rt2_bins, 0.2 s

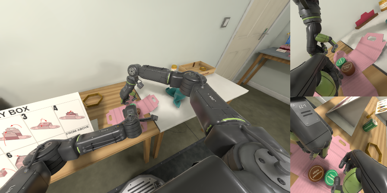R 546 -130 70, 0 -25 -97, -1 97 -25, 13, tips 18 27 106, 17 67 108, 7 44 74, -10 41 66, -21 39 59. L 459 -124 42, 33 -14 -93, -93 11 -34, 0, tips 21 -44 80, 17 -48 124, 6 -44 74, -10 -40 66, -22 -39 59. Base. Head -24 43. Camera 99 -35 544, 67 -30 -68, -41 -91 0

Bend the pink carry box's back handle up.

0 128 164 123 146 127 128 220 128 128 128 128 128 128 128 128 128 128 128 128 128 128 128 130 139 126 124 125 142 255 128 128 128 128 128 128 128 128 128 128 128 128 128 128 128 128 128 128 128 128
